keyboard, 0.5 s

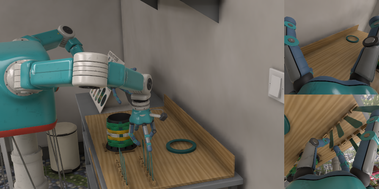R -21 545 1232, 0 100 0, -97 0 -25, 17, tips 0 -15 123, 96 0 109, 0 15 123, -96 0 109. L -81 480 1749, 89 14 -43, -22 -70 -68, 126, tips 0 94 109, 92 0 111, 0 -94 110, -95 0 109. Base. Camera 1492, -1 29 96, 100 4 0

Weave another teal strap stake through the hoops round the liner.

R> f1 w1 x11 thumb 0 5 0 middle 0 -6 0
